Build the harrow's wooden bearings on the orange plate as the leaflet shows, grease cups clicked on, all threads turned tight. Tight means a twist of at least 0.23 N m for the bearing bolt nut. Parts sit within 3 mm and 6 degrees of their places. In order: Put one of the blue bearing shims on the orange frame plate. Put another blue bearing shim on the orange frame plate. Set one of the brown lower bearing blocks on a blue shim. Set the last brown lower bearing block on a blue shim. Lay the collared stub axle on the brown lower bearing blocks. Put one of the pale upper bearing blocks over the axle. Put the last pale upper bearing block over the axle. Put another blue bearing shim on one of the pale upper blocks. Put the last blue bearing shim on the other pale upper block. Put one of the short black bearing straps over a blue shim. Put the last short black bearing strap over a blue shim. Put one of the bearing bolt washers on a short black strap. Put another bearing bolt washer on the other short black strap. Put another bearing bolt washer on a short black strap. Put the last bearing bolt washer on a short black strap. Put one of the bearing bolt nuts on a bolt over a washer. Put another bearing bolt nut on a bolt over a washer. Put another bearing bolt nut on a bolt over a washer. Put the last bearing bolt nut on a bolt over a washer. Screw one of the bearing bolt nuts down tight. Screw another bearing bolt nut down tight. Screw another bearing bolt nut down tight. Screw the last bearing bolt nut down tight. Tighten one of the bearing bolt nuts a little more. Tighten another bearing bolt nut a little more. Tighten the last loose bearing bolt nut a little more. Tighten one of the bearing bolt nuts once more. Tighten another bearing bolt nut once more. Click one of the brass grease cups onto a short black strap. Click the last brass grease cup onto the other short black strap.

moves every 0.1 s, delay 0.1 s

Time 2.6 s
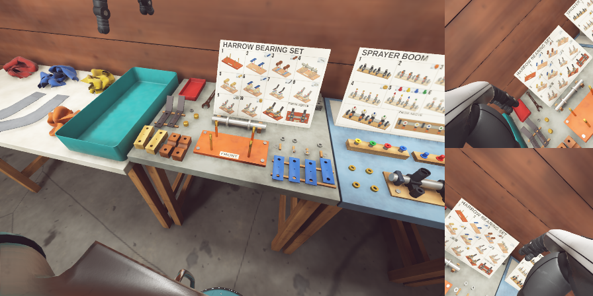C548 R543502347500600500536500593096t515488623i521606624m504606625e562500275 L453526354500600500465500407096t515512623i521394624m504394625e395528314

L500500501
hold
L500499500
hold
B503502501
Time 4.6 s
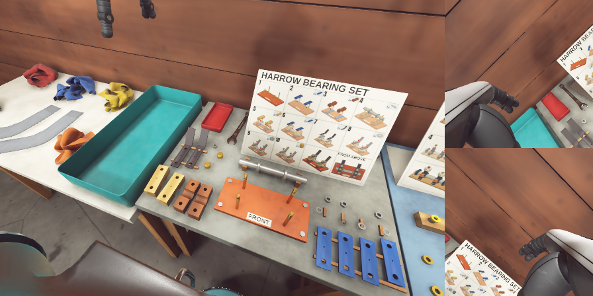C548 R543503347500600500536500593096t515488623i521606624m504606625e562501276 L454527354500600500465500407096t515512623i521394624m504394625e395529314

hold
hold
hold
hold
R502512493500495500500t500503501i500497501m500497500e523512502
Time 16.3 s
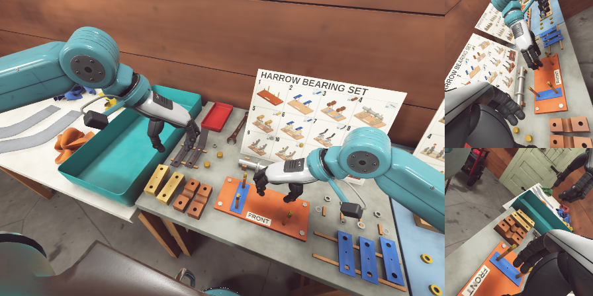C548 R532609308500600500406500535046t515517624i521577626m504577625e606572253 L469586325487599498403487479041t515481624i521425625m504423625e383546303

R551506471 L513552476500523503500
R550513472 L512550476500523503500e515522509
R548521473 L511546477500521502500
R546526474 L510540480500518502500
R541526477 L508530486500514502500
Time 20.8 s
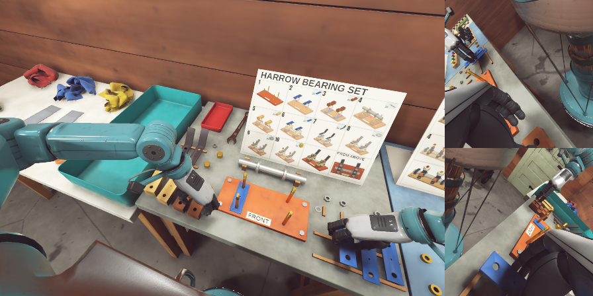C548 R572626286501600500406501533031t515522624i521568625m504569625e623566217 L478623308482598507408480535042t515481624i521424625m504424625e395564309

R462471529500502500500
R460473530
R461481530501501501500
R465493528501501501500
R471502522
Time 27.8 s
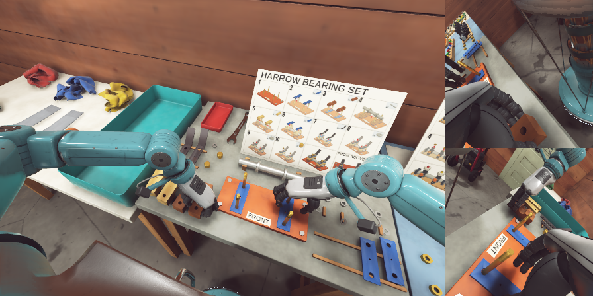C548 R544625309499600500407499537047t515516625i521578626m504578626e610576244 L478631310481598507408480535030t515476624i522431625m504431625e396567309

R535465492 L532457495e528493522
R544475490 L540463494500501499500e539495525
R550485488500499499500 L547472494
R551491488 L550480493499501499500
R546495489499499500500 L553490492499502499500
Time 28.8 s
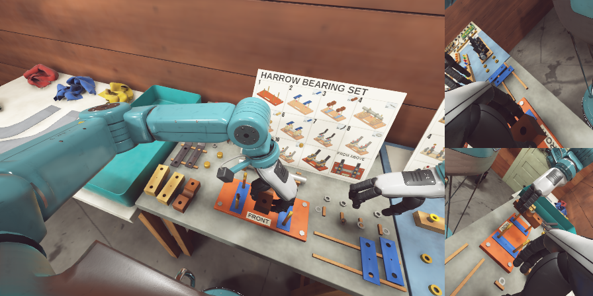C548 R584606299500600500406500535047t515516625i521578626m504578626e624561226 L525607303483598507409482539030t515476624i522431625m504431625e442567324

R500500500 L532503496
L522503497501501499500
L512501499
L504500500
L500500500500500499500
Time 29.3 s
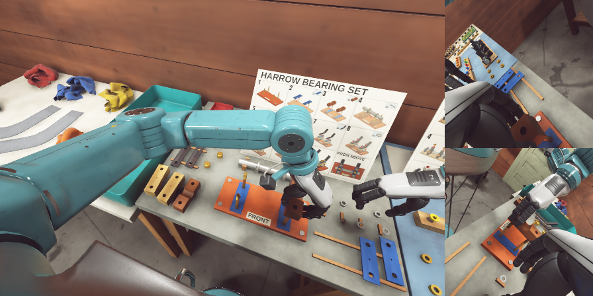C548 R585605299500600500406500535047t515516625i521578626m504578626e624561225 L540609301484599507410483540030t515476624i522431625m504431625e458568322

hold
L499500500501500499500
L499502501503498498500
L499504501504497497500
L499504500
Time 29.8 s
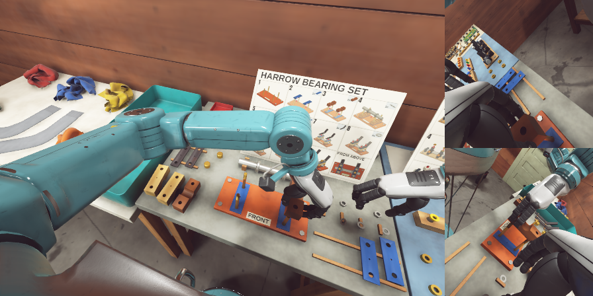C548 R584605299500600500406500535047t515516625i521578626m504578626e624561225 L540609301486599509409484539030t515476624i522431625m504431625e457568322

L500504500
L500505500
L500505500
L500505500
L500505500
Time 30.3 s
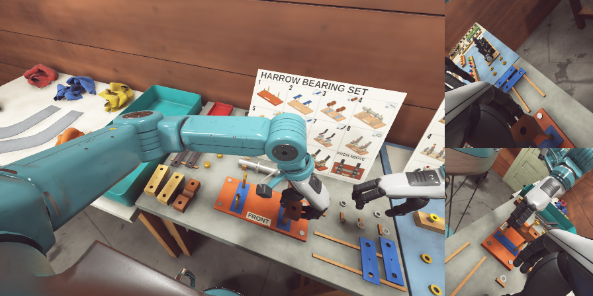C548 R584606299500600500406500535047t515516625i521578626m504578626e624561225 L540611301488599511408485537030t515476624i522431625m504431625e455570321

hold
hold
hold
L500505500
L500511500t505469489i498522493m501512496
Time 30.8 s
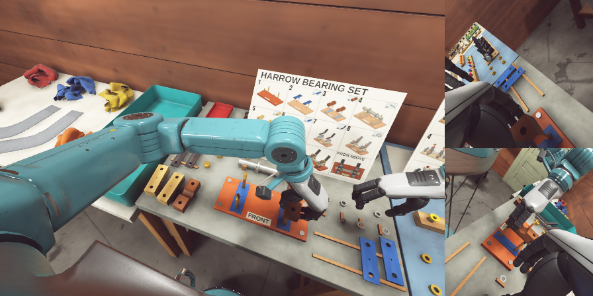C548 R584605299500600500406500535047t515516625i521578626m504578626e624561225 L540613301488599511408485537030t515476624i522431625m504431625e455570321

L500517500
L500520500
L500521500
L500521500
L500519500
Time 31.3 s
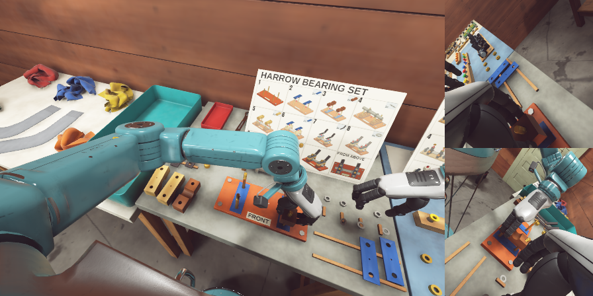C548 R584605299500600500406500535047t515516625i521578626m504578626e624561225 L540623302488599511408485537030t516476624i522431625m505431625e454575319

L499517499
L499513500
L500509500
L500505500
hold
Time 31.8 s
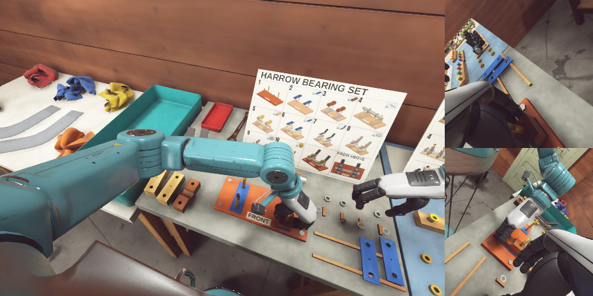C548 R584605299500600500406500535047t515516625i521578626m504578626e624561225 L540630302488599511408485537030t516476624i522431625m505431625e454578317

hold
Rt500503500i500497500m500497500 Lt503476493i499517495m500509497
Rt500507499i500496499m500498499 L500499500t501492498i499506499m500503499
Rt500503500i500497500m500497500 L500498500t500501500i500499500m500499500
Ri500499500 L500496500t500501500i500499500m500499500
Rm500499500 L500485500t500501500i500498500m500498500
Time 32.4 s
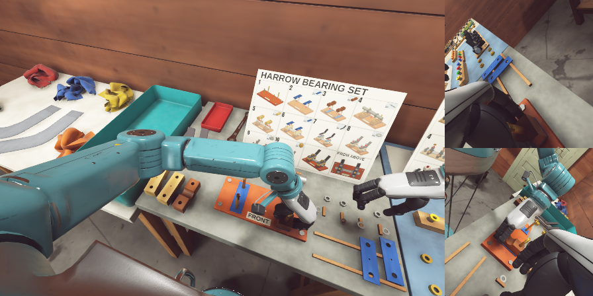C548 R584605299500600500406500535039t516520624i521574625m504575625e624561225 L540630301488599511408485537034t516478624i521429626m504430625e454578317

L499472500t501502500i500498500m500498500e500485509
L497458501t500505500i500495500m500495500
L492452504500500500500t500506500i500495500m500494500
L475464511499500499500t499504500
L457482518498501498500
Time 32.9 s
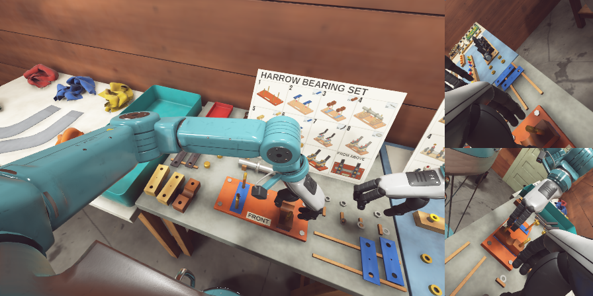C548 R584605299500600500406500535040t515519625i521574626m504574625e624561225 L537611303489599511408485537044t516483624i522424626m504424625e453570322

L447493522497501497500
L445497523497501497500
L446499523497501498500
L446501523497501498500
L446506522497501498500
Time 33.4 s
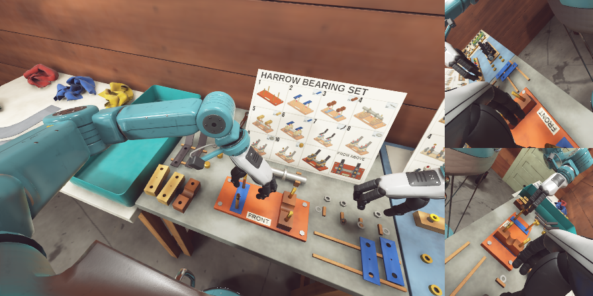C548 R584605299500600500406500535040t515519625i521574626m504574625e624561225 L513608313494600507408491539046t515484624i522423626m504422625e424568322

L447511522497501498500
L449517522498501498500e455491480
L451521521498500498500e461491479
L455521519498500498500e470493481
L461518516498501499500
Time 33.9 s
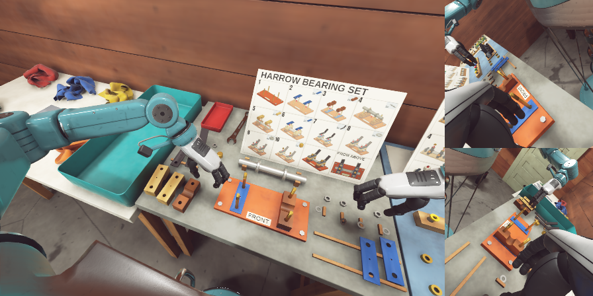C548 R584605299500600500406500535040t515519625i521574626m504574625e624561225 L483616325499600502409498540046t515484624i522423626m504422625e398564312

L471514512499501499500
L480510509
L490505505499500500500
L497502501
hold
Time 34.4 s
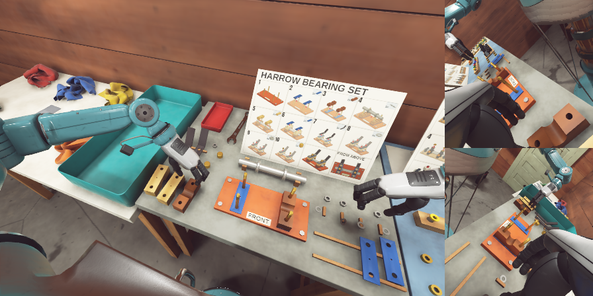C548 R585605299500600500406500535040t515519625i521574626m504574625e624561225 L471621330501600500409501541046t515484624i522423626m504422625e391562306

hold
L500500500
hold
L500503500
L500508500501501500500
L500514500
L500518501500502501500
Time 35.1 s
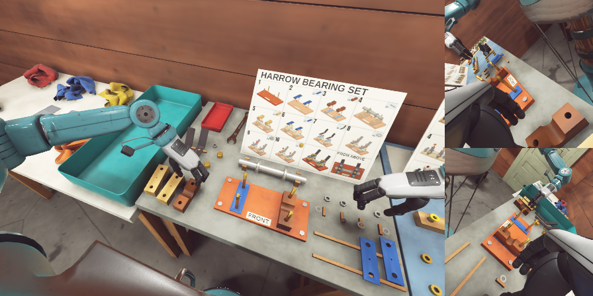C548 R584605299500600500406500535040t515519625i521574626m504574625e624561225 L471623330500600500409500542046t515484624i522423626m504422625e391563306

L500520500
L500518500
L500515500
L500511500
L500507500
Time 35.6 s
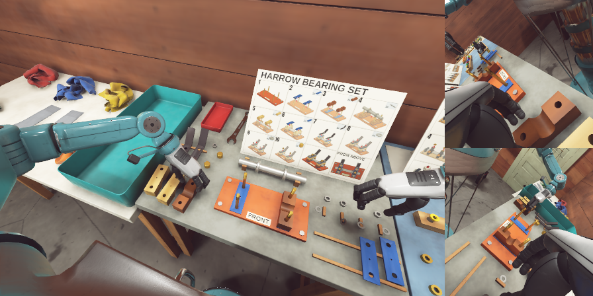C548 R584605299500600500406500535040t515519625i521574626m504574625e624561225 L471631330500600500410500543046t515484624i522423626m504422625e393567306

hold
hold
hold
Lt500494500i500506500m500505500
hold
Lt500494500i500506500m500505500
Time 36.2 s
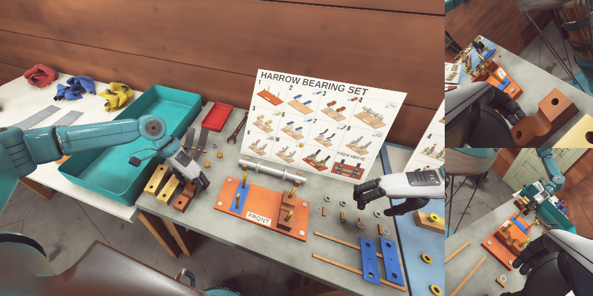C548 R584605299500600500406500535040t515519625i521574626m504574625e624561225 L471634330500600500410499543041t515482624i521426626m504425625e394567306

Lt500496500i500506500m500505500
Lt500496500i500506500m500505500
Lt500501500i500501500m500505500
Lt500499500i499503499m500501500
Lt501486497i499510497m500503498
